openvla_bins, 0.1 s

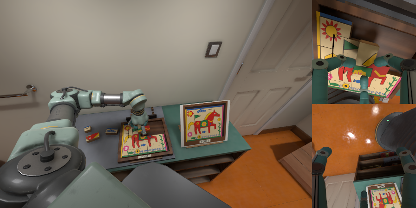R 453 286 158, 0 74 67, -85 -35 39, 142, tips 0 -82 147, 71 41 147, -71 41 147. L -89 151 688, 0 74 67, 58 -55 60, 40, tips 0 31 134, 24 -13 133, -24 -13 133. Base. Camera 1417, 0 -74 -68

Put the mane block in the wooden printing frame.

128 128 128 128 128 128 255 128 128 128 128 128 128 128 128 128 129 129 127 128 128 128 46 128 128 128 128 128 128 128 128 128 128 128 128
